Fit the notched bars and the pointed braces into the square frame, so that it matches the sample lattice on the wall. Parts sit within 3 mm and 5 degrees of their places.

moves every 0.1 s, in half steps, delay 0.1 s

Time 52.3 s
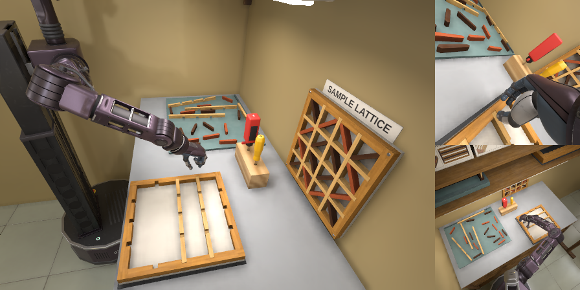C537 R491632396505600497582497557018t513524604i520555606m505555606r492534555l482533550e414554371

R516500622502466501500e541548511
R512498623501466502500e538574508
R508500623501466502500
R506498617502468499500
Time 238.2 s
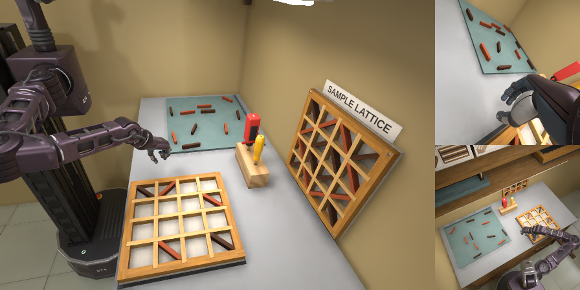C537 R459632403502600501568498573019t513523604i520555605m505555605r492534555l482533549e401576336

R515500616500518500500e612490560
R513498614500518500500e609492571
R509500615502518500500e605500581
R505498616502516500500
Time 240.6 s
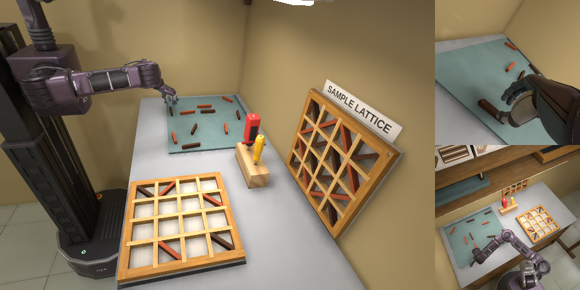C537 R449636514500600500596500527019t513523604i520555605m505555605r492534556l482532550e445572445

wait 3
R498500499
R497500497
hold
hold
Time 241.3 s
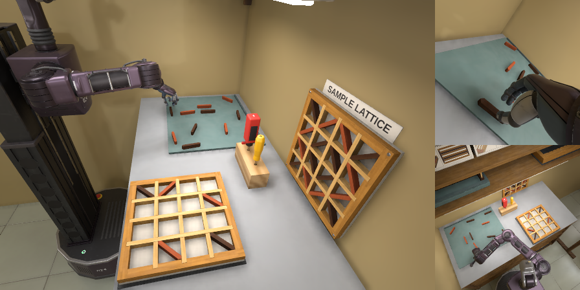C537 R449636514500600500596500527019t513523604i520555605m505555605r492534556l482532550e445572444

hold
R498510500
R499524502498502500500
R499534502
R498536500e497534505
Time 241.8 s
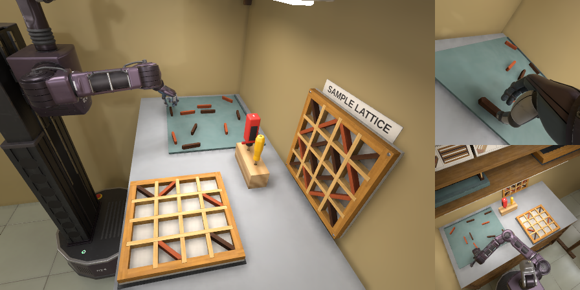C537 R449638514500600500596500527019t513523604i520555605m505555605r492534556l482532550e445574445

R500532500500500498500e500534498
R500528498e498532500
R498520500
R496514501
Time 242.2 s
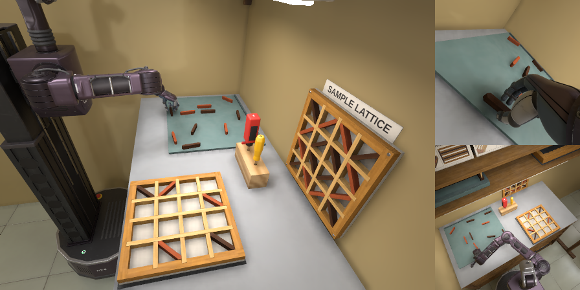C537 R449644514500600499596500527019t513523604i520555605m505555605r492534556l482532550e444580445

hold
hold
hold
Rt500505500i500496500m500496500
hold
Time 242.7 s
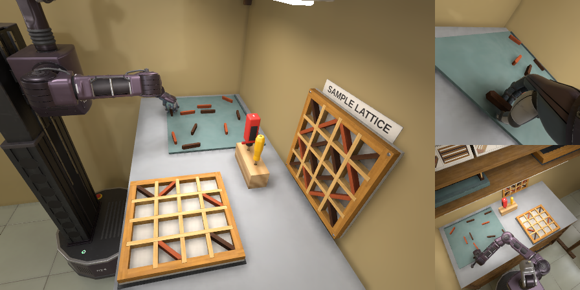C537 R449646514500600499596500527019t513523604i520555605m505555605r492534556l482532550e444581445

Rt500505500i500495500m500496500
Rt500504500i500495500m500496500
Ri500495500m500496500
Rt500502500i500499500m500500499
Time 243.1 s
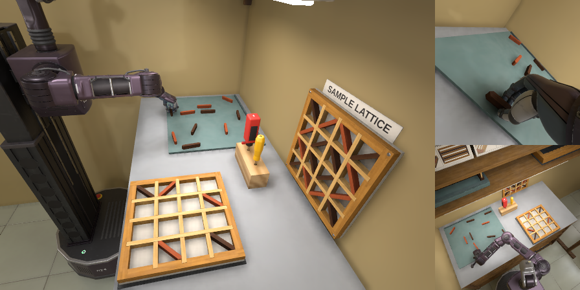C537 R449646514500600499596500527010t513528605i520550606m505551605r492534556l482532550e444581445

Rt501507498i499498499m500499499r500500499l500500499
Rt501509497i499497499m500498499r500500497l500500498
Rt501509497i499495498m500496499l501500498
Rr500500497l501500498
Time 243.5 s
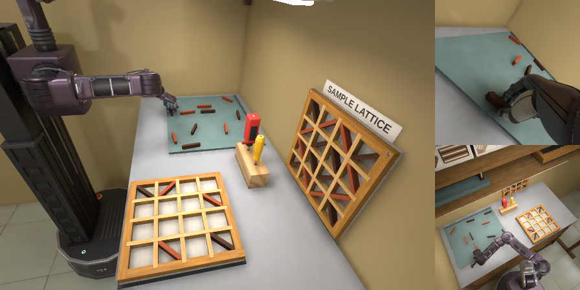C537 R449646514500600499596500527009t513529605i520550606m505551605r492534554l482532549e444581445

R500500500m500495498l501500498
Rr500500498l500500498
R500492500
R498480500m499497499r500500498l500501499
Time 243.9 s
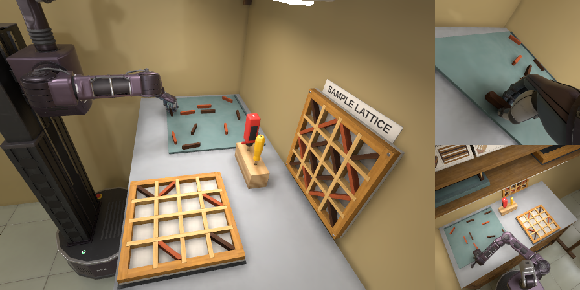C537 R449646514500600499596500527008t513529604i520549605m506550605r492534551l483533546e444581445

R501462496e506464492
R505446486500502500500e510446489
R516440467502506500500r499501499l500501499e513434472
R532446438501510498500e522442447
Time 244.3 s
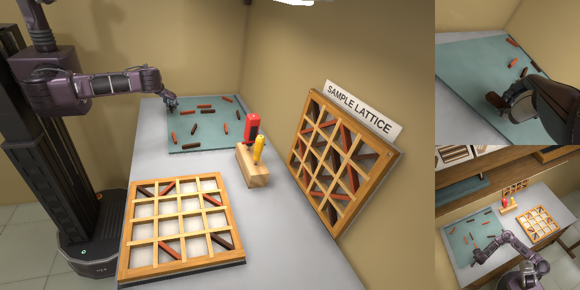C537 R449640513500600500597500526008t513529604i520549605m505550605r492534550l482533545e445576444

R544460412501512496500e523438428
R549470401501514496500e516426426
R548482397501514498500r500501499e505416431
R544490396500514498500e501428432
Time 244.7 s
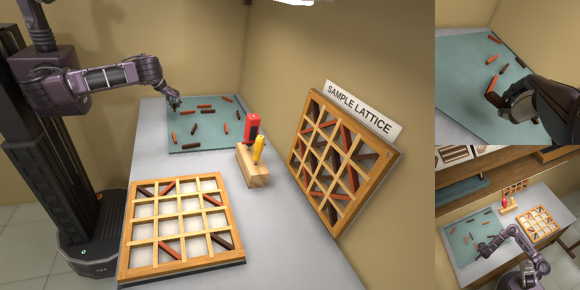C537 R457631498503600501598497519008t513529604i520549605m505550605r491534549l482534544e449562432

R541494393499514496500e504454420
R538496391501516496500e506480412
R536498392501516496500e503488408
R534498390499514496500
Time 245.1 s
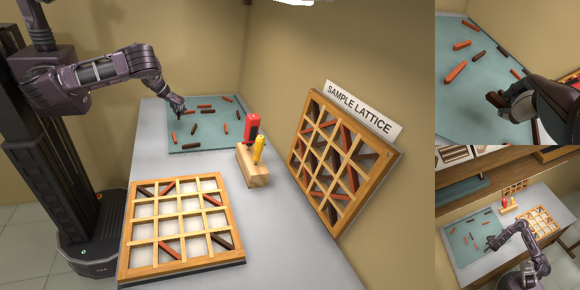C537 R465630480505600501599495511008t513529604i520549605m505550605r492535548l482534544e450552416

R530498389499514496500
R526500390499514496500e487498402
R523500389501514496500e481500400
R519500390501514496500e475510395
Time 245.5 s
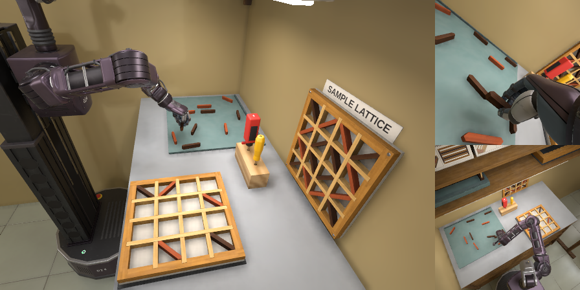C537 R472630455508600502600492499008t513529604i520549605m505550605r492535548l482534544e449552396

R517498388499514496500
R515500389499514496500
R511500388499514496500
R507500389499514496500
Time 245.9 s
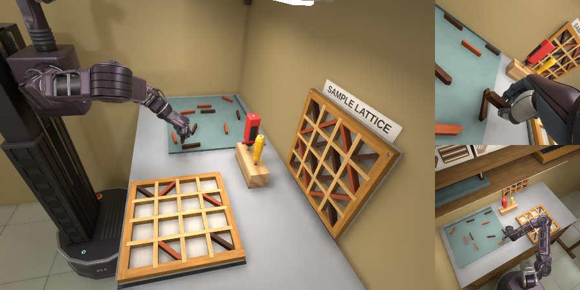C537 R477630432511599501599490490008t513529604i520549605m505550605r492535548l482534544e442554376

R505498389499514496500e432542396
R502498388499514496500e419560393
R499500385499516496500e411566401
R498500385499516494500e403560411
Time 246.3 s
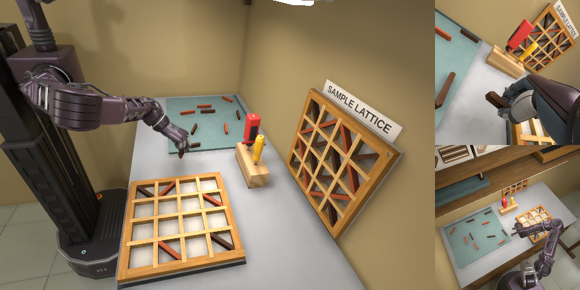C537 R478630410513599500597487481008t513529604i520549605m505550605r492535548l482534544e429562355

R494500386499514494500e398554425
R492500387499514494500
R488498388499514496500
R486498388499514496500
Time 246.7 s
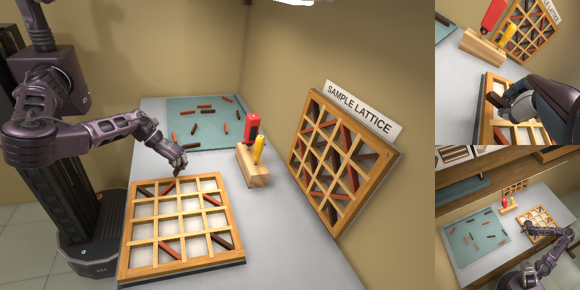C537 R477630387516599499594484471008t513529604i520549605m505550605r492535548l482534544e410572340

R484498389499514496500
R480500389499514494500
R476500389499516494500
R472502390499516496500
